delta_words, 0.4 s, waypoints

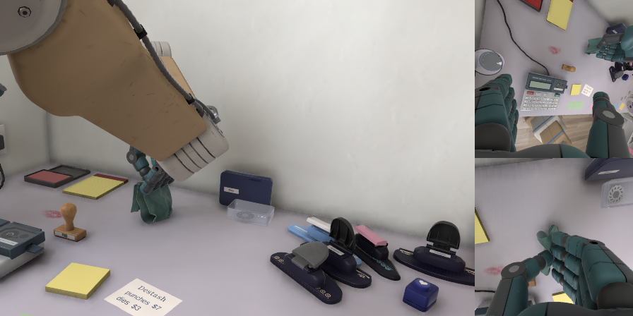R -166 322 856, 5 100 -3, 89 -6 -45, 0, tips 0 -14 179, 43 7 183, 14 7 183, -14 7 183, -43 6 183. L -529 156 736, 42 91 4, 91 -42 -2, 156, tips 0 97 180, 43 -93 183, 14 -93 183, -14 -93 183, -43 -93 183. Camera 426, 2 29 96, 100 -7 0

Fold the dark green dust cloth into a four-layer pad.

R left 30 down 15 away 15 tipaway 0t500526486i500489495m500488495r500488495l500489495 L right 0 tipaway 0
